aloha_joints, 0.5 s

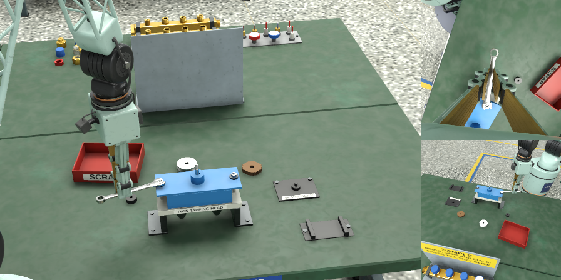R joints 72 25 139 1 16 -143, 183 -464 153, 1 0 -100, 94 -34 0, 12. Torso joints 156. Base. Camera -879 233 1137, 60 -56 -57, -70 -72 -3
[1.257, 0.444, 2.426, 0.023, 0.274, -2.505, 0.07, 0.156, 0.000, 0.000, 0.000]

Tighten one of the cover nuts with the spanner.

[1.227, 0.451, 2.403, -0.011, 0.285, -2.277, 0.00, 0.156, 0.000, 0.000, 0.000]
